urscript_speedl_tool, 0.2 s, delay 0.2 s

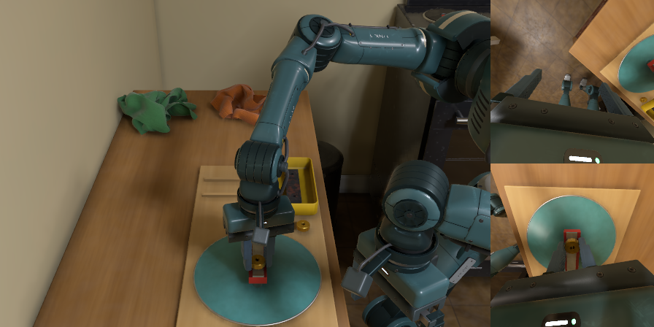R 17 662 665, -1 100 0, -97 -1 -24, 25. L 181 559 448, 0 100 0, -44 0 90, 110. Base. Camera 752, 0 57 82, 100 1 0

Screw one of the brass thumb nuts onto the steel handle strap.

speedl(in_tool([0.000, 0.000, 0.000, 0.03, -0.01, -0.12]), a=5) # right
rq_move(173) # right
speedl(in_tool([0.000, 0.000, 0.000, 0.00, 0.00, 0.00]), a=5) # left
rq_move(0) # left
set_base([0.000, 0.000, 0.00])
